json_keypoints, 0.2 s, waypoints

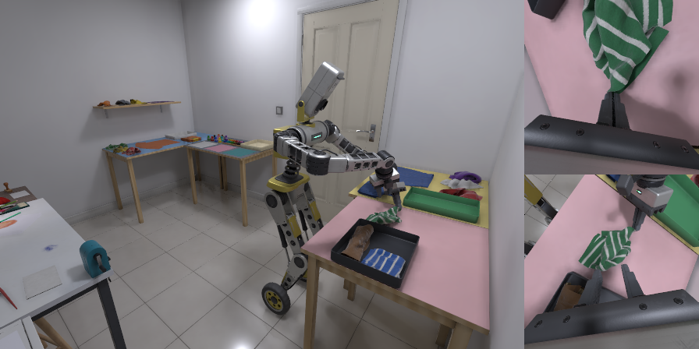R 486 -34 941, 0 47 -88, 70 63 33, 35. L 522 160 805, 42 -32 -85, -68 51 -53, 2. Base. Camera 746 -1213 1429, -60 72 -34, 77 64 -2
{"right": {"points": [486.8, -90.5, 1047.3, 467.1, -51.3, 932.3, 505.7, -16.7, 950.6]}, "left": {"points": [471.5, 197.7, 907.2, 514.6, 165.2, 799.4, 529.4, 154.1, 810.9]}, "base": [0.0, 0.0, 0.000]}

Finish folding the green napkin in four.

{"right": {"points": [486.5, -90.8, 1047.6, 466.9, -51.6, 932.5, 505.5, -17.0, 950.9]}, "left": {"points": [467.4, 192.3, 927.2, 511.1, 162.8, 818.7, 528.5, 151.1, 831.6]}, "base": [-0.1, 0.0, -0.001]}
